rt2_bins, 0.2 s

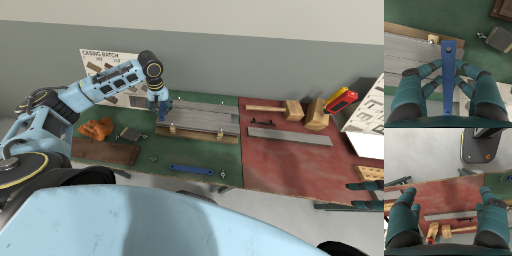R 245 -402 291, 0 0 -100, 0 100 0, 112, tips 19 -66 131, 19 66 131, -19 66 131, -19 -66 131. L 457 262 152, -2 2 -100, -33 94 2, 18, tips 18 18 130, 19 -17 130, -19 -17 130, -19 18 130. Base. Head 16 58. Camera 118 19 619, 51 15 -85, 27 -96 0

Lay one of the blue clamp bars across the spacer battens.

0 128 128 128 128 128 128 0 128 128 128 128 128 128 128 128 128 128 128 128 132 110 126 129 131 104 247 128 128 128 128 128 128 128 128 128 128 128 128 128 128 128 128 128
